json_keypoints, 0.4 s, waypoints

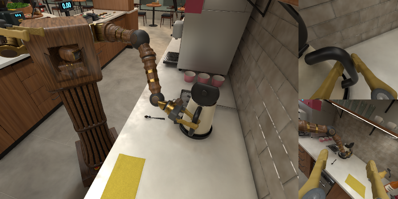R 388 -66 512, 31 93 -19, 94 -28 17, 100. L 730 425 151, 82 50 -28, 52 -86 0, 15. Camera 1018 23 659, -67 38 -64, 48 88 1
{"right": {"points": [350.7, -177.4, 534.7, 331.7, -48.8, 501.6, 444.9, -82.7, 522.2]}, "left": {"points": [631.7, 365.5, 184.2, 739.5, 410.1, 150.9, 721.5, 439.9, 150.8]}}

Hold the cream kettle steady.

{"right": {"points": [350.7, -177.7, 534.6, 331.6, -49.1, 501.5, 444.9, -83.1, 522.1]}, "left": {"points": [632.4, 365.3, 185.9, 736.2, 416.0, 152.0, 726.0, 433.3, 152.6]}}
